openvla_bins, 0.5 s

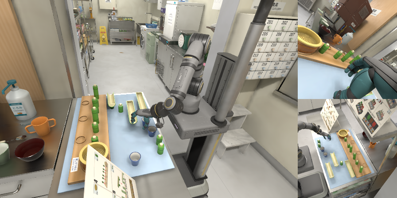R -50 123 751, -29 75 59, -86 -48 19, 48, tips 13 9 105, 18 70 105, 3 69 105. Base. Camera 651, 6 -84 -54

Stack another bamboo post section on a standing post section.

191 172 119 129 141 137 152 128 128 128 128 128 128 128 128 128 128 128 128
